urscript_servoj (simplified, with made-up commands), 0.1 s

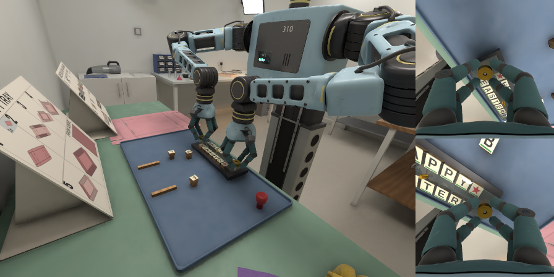R joints 82 39 -110 125 -110 74 -35, 328 -99 59, 0 0 -100, 56 -83 0, 15, tips 19 -15 131, 19 16 131, -19 15 131, -19 -15 131. L joints 72 43 -100 126 -114 80 61, 323 105 60, 0 0 -100, 90 -43 0, 15, tips 19 16 131, 19 -16 131, -19 -15 131, -19 16 131. Torso joints 727. Base. Camera 671 471 374, -49 -75 -44, -85 52 6
right: servoj([1.4324, 0.6814, -1.9117, 2.1760, -1.9166, 1.2903, -0.6045])
right: rq_move(221)
right: set_thumb([0.019, -0.015, 0.131])
right: set_index([0.019, 0.016, 0.131])
right: set_middle([-0.019, 0.015, 0.131])
right: set_ring([-0.019, -0.015, 0.131])
left: servoj([1.2557, 0.7465, -1.7438, 2.2010, -1.9889, 1.4014, 1.0689])
left: rq_move(221)
left: set_thumb([0.019, 0.016, 0.131])
left: set_index([0.019, -0.016, 0.131])
left: set_middle([-0.019, -0.015, 0.131])
left: set_ring([-0.019, 0.016, 0.131])
set_torso([0.727])
set_base([0.000, 0.000, 0.0000])

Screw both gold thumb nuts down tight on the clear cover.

right: servoj([1.4916, 0.6660, -1.9646, 2.1776, -1.8898, 1.2504, -1.2368])
right: set_thumb([0.018, -0.016, 0.131])
right: set_ring([-0.019, -0.016, 0.131])
left: servoj([1.1897, 0.7502, -1.6776, 2.2023, -2.0187, 1.4500, 1.7432])
set_base([0.000, 0.000, -0.0001])
